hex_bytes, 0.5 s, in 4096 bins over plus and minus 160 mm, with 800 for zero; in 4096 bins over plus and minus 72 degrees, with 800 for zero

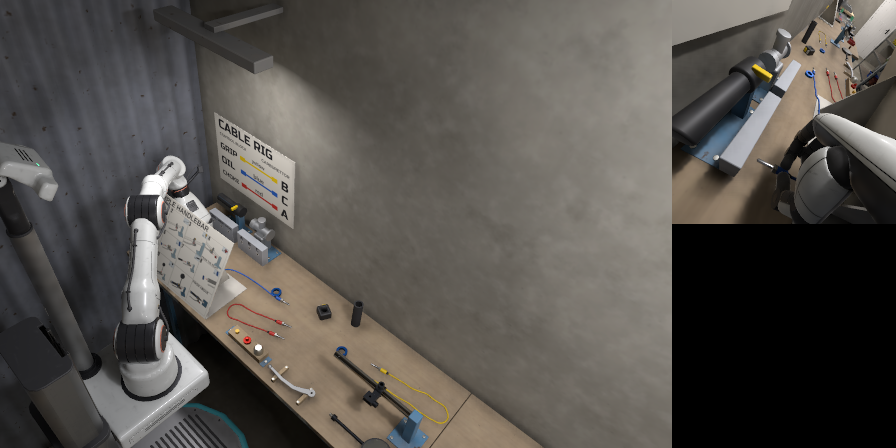R -429 1403 1437, -10 98 19, 70 20 -69, 0, tips 25 53 154, 27 79 156, 9 64 89, -14 61 79, -32 59 72. Base. Camera 1439, 5 68 74, 100 -8 0

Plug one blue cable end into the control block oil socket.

8C87A87E67FD81582AFEE800800800800800800800800800800800800800800800800800800
